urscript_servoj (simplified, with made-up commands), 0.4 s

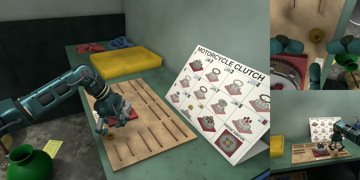R joints 15 8 94 -26 -72 -138, 454 -149 64, 0 1 -100, -56 83 1, 36, tips 0 -27 136, 23 13 136, -23 13 136. Torso joints 831. Base. Camera 101 -453 546, 73 40 -56, 49 -87 1
servoj([0.2673, 0.1476, 1.6400, -0.4487, -1.2563, -2.4151])
rq_move(192)
set_thumb([0.000, -0.027, 0.136])
set_index([0.023, 0.013, 0.136])
set_middle([-0.023, 0.013, 0.136])
set_torso([0.831])
set_base([0.000, 0.000, 0.0000])

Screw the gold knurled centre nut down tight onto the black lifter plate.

servoj([0.2816, 0.1226, 1.5907, -0.4369, -1.1627, -2.4248])
rq_move(193)
set_middle([-0.022, 0.014, 0.136])
set_base([0.000, 0.000, 0.0002])
